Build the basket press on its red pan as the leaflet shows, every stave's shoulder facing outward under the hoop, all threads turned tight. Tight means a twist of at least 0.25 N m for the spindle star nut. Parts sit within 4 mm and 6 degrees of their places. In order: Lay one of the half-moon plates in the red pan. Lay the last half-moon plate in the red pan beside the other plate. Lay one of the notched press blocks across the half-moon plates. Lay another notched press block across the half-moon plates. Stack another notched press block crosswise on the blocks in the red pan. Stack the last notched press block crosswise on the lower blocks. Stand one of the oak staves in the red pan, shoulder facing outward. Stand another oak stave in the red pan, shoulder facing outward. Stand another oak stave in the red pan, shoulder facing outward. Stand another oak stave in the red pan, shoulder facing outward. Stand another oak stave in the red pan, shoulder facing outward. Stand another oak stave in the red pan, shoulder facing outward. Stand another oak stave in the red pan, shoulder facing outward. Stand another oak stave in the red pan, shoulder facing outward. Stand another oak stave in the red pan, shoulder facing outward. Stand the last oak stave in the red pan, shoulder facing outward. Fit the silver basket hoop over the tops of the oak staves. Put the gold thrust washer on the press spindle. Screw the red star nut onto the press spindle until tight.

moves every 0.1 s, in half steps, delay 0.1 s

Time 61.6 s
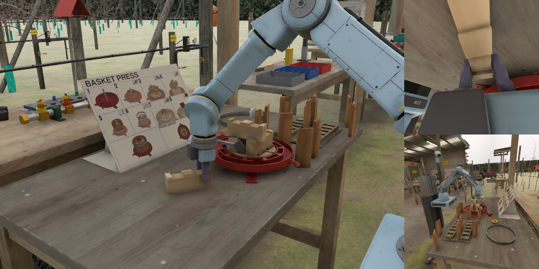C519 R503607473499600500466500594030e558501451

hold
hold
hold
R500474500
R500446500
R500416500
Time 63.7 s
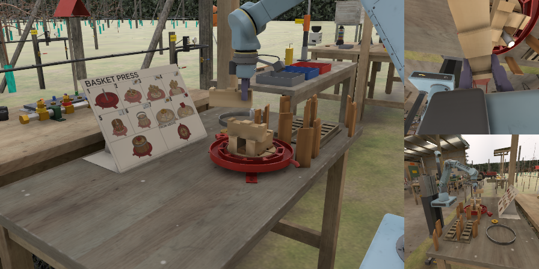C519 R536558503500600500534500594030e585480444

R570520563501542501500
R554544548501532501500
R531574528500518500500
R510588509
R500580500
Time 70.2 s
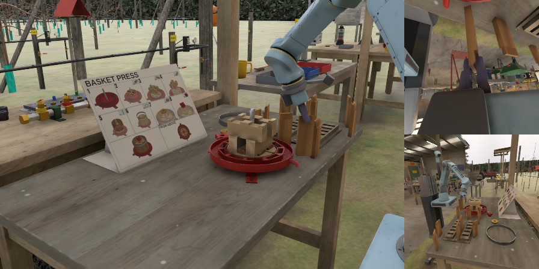C519 R578567504540592500501499600008e590479444

R500392500
R499392501
R492392503500494500500
R471400512500482500500
R447414520499470499500
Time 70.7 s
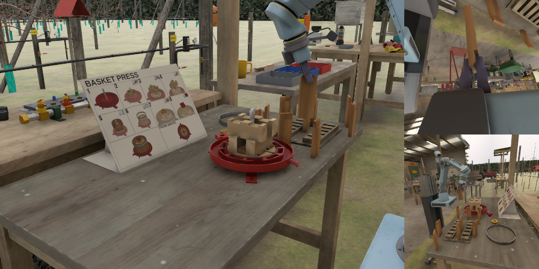C519 R576542505540592503495499600008e591472434

R422442530499454499500
R406470537500442500500
R397488540500438500500
R395498540500436500500e466528529
R392502540500436500500e466532532
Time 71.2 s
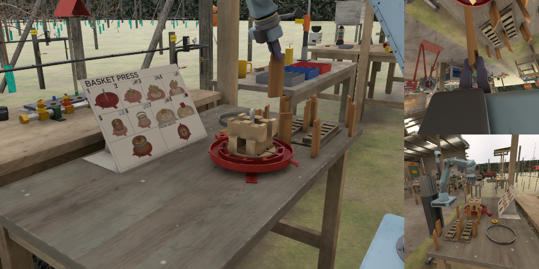C519 R551533515534592521447500585008e582477439

R392504540501436501500e462536531
R390510539501434501500e459542531
R396522536500438500500e461546532
R411548531500448500500
R433576524501460501500
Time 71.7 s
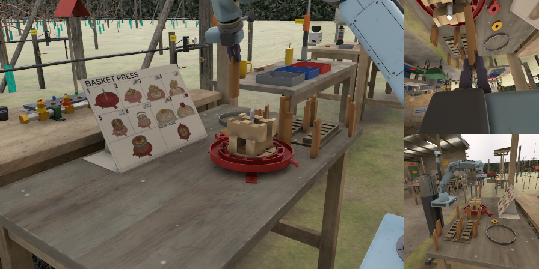C519 R524538525518592536410500543008e571489448

R460596515501476501500
R483606507500488500500
R494608500
R499598499
R501578499
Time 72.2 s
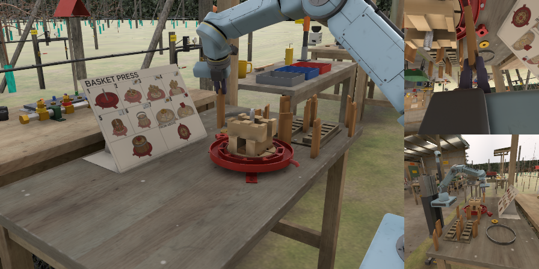C519 R518564527513591538405500532008e569496454

R503552500
R501526499
R500508500
hold
hold
hold
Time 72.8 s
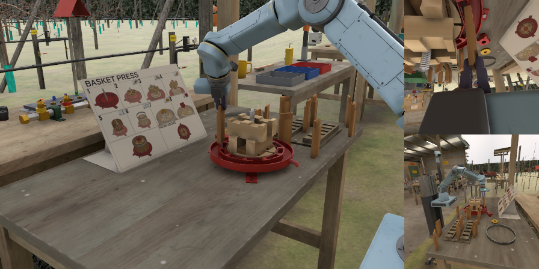C519 R519571527513591538405500532008e568498455

R507506495501500501500e513496504
R514514491
R512520492
R504522496
R501524499
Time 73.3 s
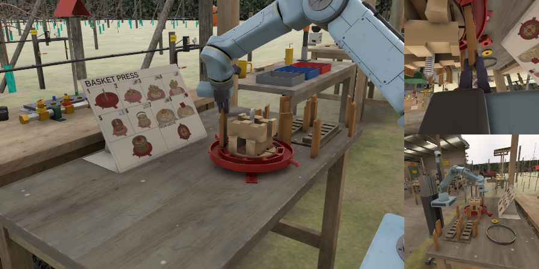C519 R521576525513591539405499532008e570498456

R500520500
R500512500
hold
R500500500
hold
R499500499500500500510
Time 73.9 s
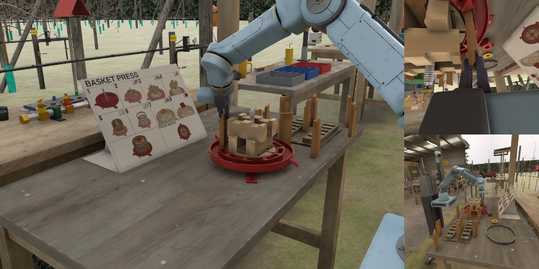C519 R521578525513591539405499532008e570499456

hold
R500500500500500500505
hold
hold
hold
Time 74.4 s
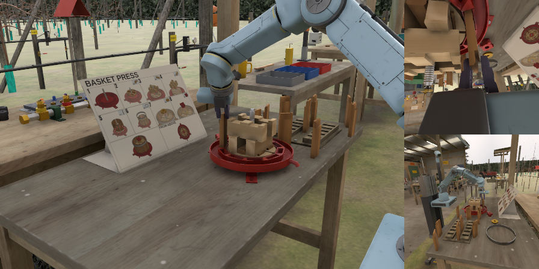C519 R521578525513591539405499532016e570499456

R503488500
R504476498
R501462499
R499456501
R497458503
R499470501
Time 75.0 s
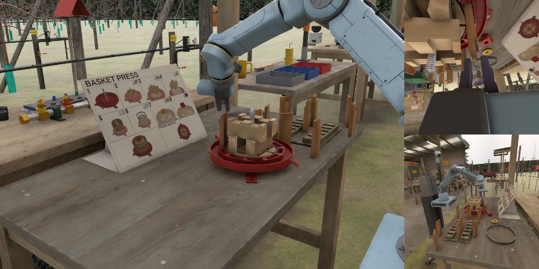C519 R521570525513591539405499532016e571495454

R497484500
hold
hold
hold
B500497500
B500488500
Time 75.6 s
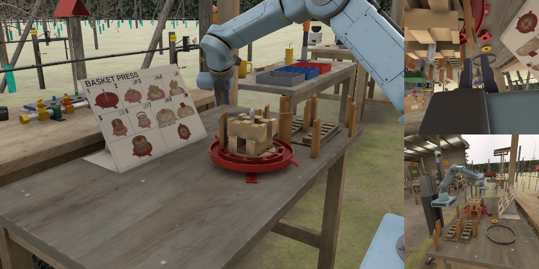C519 R521567525513591539405499532016e571495454

B500475500
B500463500
B500453500
B500445500
B500440500
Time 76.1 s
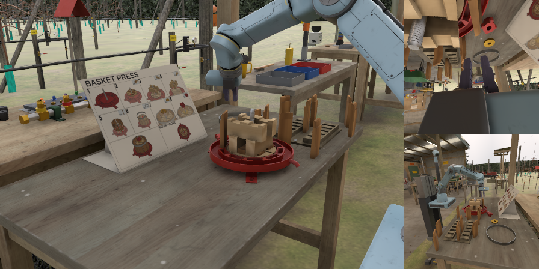C519 R531567540513591539405499532016e583495470

B500438500
B500440500
B500444500
B500452500
B500462500
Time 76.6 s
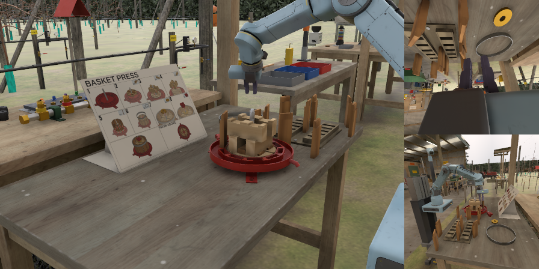C519 R550567566513591539405499532016e602495496

B500473500
B500486500
hold
hold
hold
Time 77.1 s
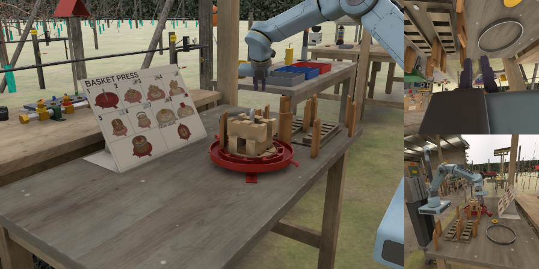C519 R556567573513591539405499532016e606495502

hold
hold
hold
R510512504500502500511
R522526506
R530538508500504500500
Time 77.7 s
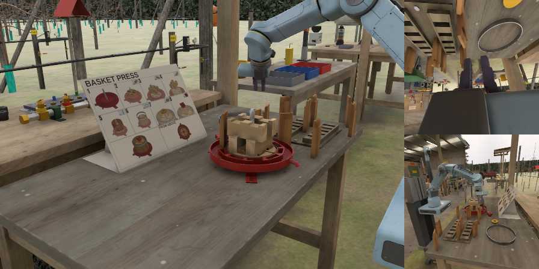C519 R558569574513591539406499533025e607495502

R533540508500506500500
R527534508
R519524506500502500500
R511512502
hold
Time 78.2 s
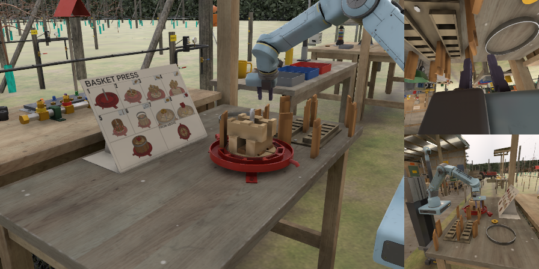C519 R564577575514591538407499536027e609496504

R500500500
hold
hold
hold
R499522501500502500500
